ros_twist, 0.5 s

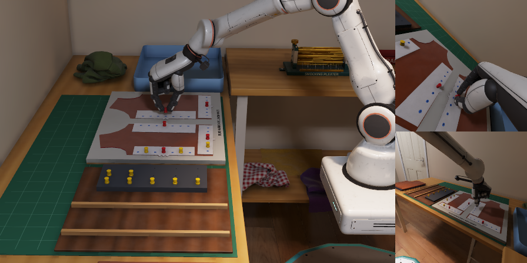R 669 -310 57, 4 -12 -99, 100 0 4, 0, tips 22 52 176, 23 79 178, 9 65 89, -14 61 79, -31 59 72. Base. Camera 562 1293 785, 0 -89 -46, -100 0 1

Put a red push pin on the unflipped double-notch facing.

twist: {linear: {x: 0.001, y: 0.000, z: -0.007}, angular: {x: 0.00, y: 0.00, z: 0.00}}
gripper: {position: 0.000}
thumb: {thumb_x: 0.000, thumb_y: 0.000, thumb_z: 0.000}
index: {index_x: 0.000, index_y: 0.000, index_z: 0.000}
middle: {middle_x: 0.000, middle_y: 0.000, middle_z: 0.000}
ring: {ring_x: 0.000, ring_y: 0.000, ring_z: 0.000}
little: {little_x: 0.000, little_y: 0.000, little_z: 0.000}
cmd_vel: {linear: {x: 0.000, y: 0.000}, angular: {z: 0.000}}
